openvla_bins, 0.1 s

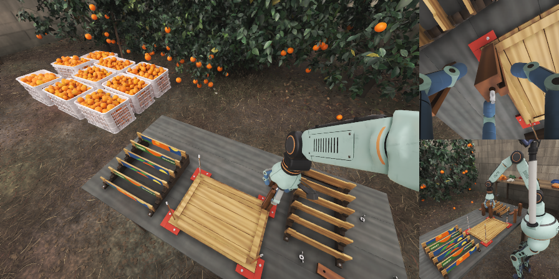R 244 188 602, 0 69 73, -100 5 -5, 64, tips 0 -41 147, 35 20 146, -34 20 147. Base. Head 27 47. Camera 727, 0 -68 -73

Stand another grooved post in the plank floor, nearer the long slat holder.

128 118 117 128 128 128 121 128 128 128 128 128 128 128 128 128 128 128 128 128 128
